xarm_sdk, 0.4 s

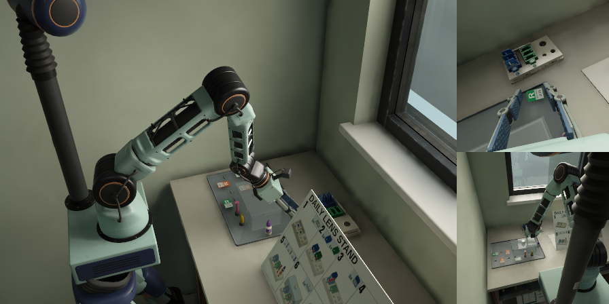R 569 75 48, 59 -11 -80, -18 -98 0, 54. Base. Camera 63 -978 1110, 22 79 -58, 96 -29 -4
arm.set_servo_cartesian([568.7, 75.5, 47.8, -180.0, -37.1, -10.4])
arm.set_gripper_position(333)
base.move(0.0, 0.0, 0.0)

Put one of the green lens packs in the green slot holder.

arm.set_servo_cartesian([568.8, 75.8, 39.0, -180.1, -37.0, -10.3])
base.move(-0.1, 0.0, 0.0)
